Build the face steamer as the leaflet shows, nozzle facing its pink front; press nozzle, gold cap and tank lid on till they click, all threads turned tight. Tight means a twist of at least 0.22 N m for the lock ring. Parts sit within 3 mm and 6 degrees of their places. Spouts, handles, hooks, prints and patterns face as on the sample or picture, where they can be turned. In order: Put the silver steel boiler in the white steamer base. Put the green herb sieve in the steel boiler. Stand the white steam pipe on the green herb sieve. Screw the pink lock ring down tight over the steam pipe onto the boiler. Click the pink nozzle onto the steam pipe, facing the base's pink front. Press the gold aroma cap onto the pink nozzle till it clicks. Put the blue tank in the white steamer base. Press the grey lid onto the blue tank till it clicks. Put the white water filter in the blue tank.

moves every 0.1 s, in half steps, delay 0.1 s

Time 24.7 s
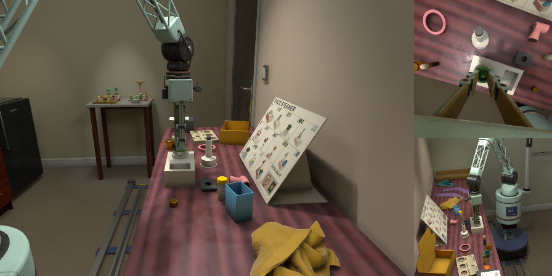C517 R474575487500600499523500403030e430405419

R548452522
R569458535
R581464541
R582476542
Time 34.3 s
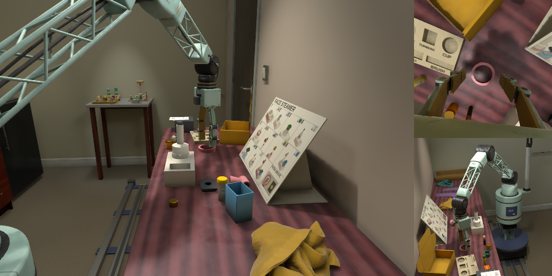C517 R500590545500600499542500409107e448446458

hold
R499518499
R499534499
R500536500
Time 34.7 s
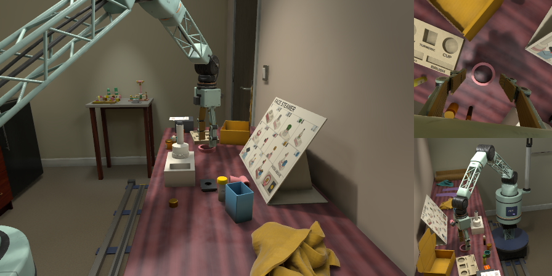C517 R500592545500600500542500409106e448447459

R501524501
R500514500
R500510500
R500504500
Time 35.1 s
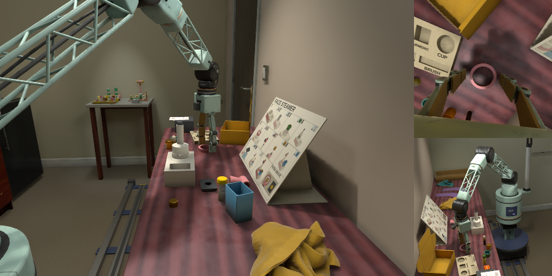C517 R500597545500600500542500409106e449449460

R500502500500500500460
R500502500500500500460
R500500500500500500460
R500500500500500500460
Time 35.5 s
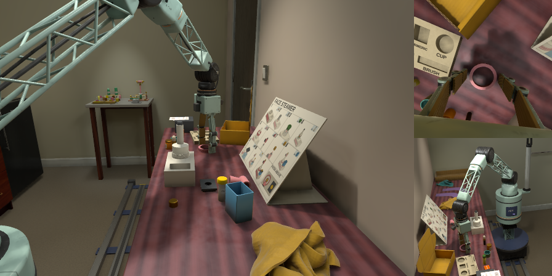C517 R500598545500600500542500409086e449449460

R500500500500500500460
R500500500500500500490
R500500500500500500490
R500500500500500500490
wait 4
R499478499
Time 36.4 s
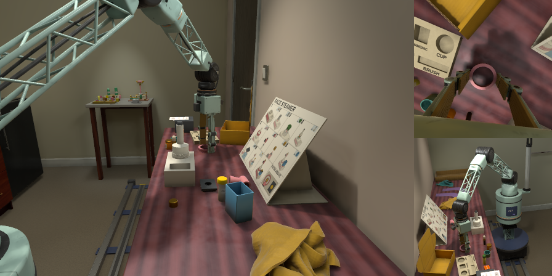C517 R500598545500600500542500409080e449449460

R499454496500498500500
R496426490
R493412482500496500500
R487404470
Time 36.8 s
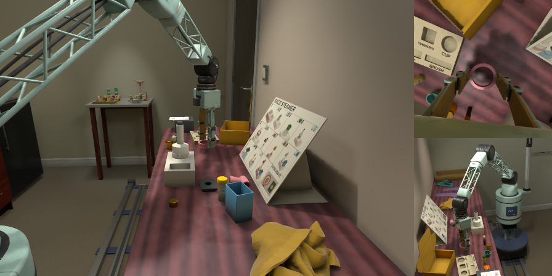C517 R500589544500600501543500410080e447444457

R481404459497496500500
R477412446496496501500
R473418436496496501500
R472426429497496503500
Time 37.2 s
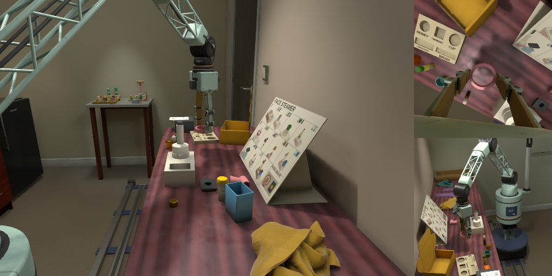C517 R495567534501600501546500411080e439425443

R467434425497496503500
R464440419497496503500
R463446415496496501500
R463450412
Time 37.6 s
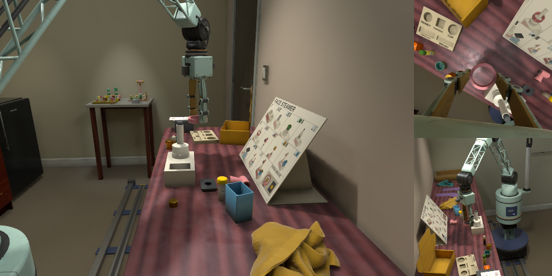C517 R489555521501600502548501412080e434414431

R460454412494498503500
R460460410494496503500
R460472410
R463504415496494501500
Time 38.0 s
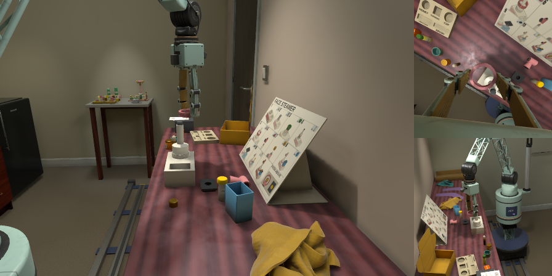C517 R481545502501600502550501413080e425401415

R469538427496492501500
R483574458
R493594484497496503500
R500598500497496503500
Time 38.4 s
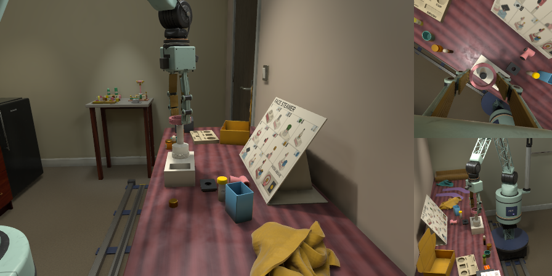C517 R474551487501600501553500415080e422397407

R500582500
R500558500501498499500
R500540500
R499522499
